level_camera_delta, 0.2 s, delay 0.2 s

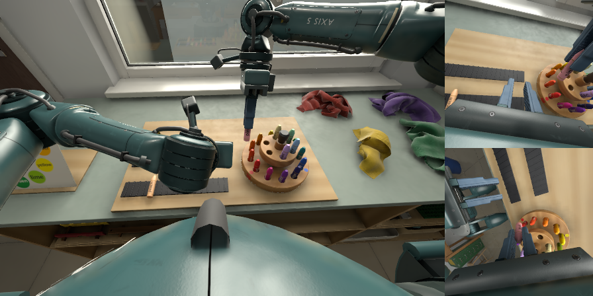R 65 272 325, -4 93 -38, 3 38 93, 14. L -30 314 273, 7 70 71, 100 -1 -8, 21. Base. Head -3 49. Camera 467, 0 75 66, 100 0 0

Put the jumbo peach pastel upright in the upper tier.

R535497491519490501495 L426528479465494501500 B500500500
